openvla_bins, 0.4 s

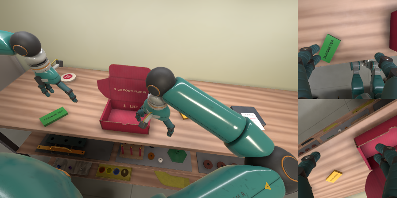R 21 96 535, -3 59 81, -84 -45 30, 109, tips 0 -64 145, 12 63 147, -12 62 147. L -374 -15 608, -2 64 77, 95 25 -18, 110, tips 0 65 146, 12 -62 147, -12 -62 147. Base. Camera 578, 6 -71 -70

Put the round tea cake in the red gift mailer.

128 128 128 128 128 128 222 128 128 128 128 128 128 128 128 128 128 128 128 128 128 128 223 128 128 128 128 128 128 128 128 128 144 141 126
